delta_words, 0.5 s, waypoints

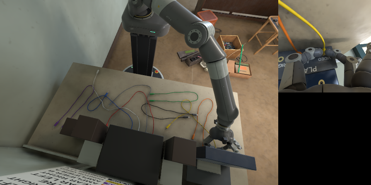R 455 833 23, 7 80 -60, 97 -20 -16, 4, tips 0 -17 158, 30 126 155, 0 11 161, -30 117 164. Base. Camera 863, 0 90 43, 100 0 0

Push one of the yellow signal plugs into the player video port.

R up 1 near 4 tipaway 0 close 4t500508495i500500500m500489493r500506495 B500500500
